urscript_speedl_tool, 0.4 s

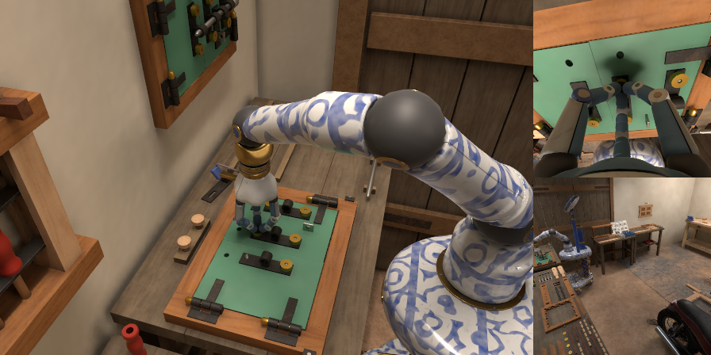R -29 695 685, 1 100 0, 82 -1 57, 5, tips 0 -11 146, 9 5 147, -10 5 147. Base. Camera 1557, -1 64 77, 100 1 0

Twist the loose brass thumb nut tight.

speedl(in_tool([0.001, -0.001, -0.015, 0.01, -0.01, 1.37]), a=5)
rq_move(235)
set_thumb([0.000, 0.000, 0.000])
set_index([0.001, -0.001, -0.003])
set_middle([0.000, 0.000, 0.000])
set_base([0.000, 0.000, 0.000])
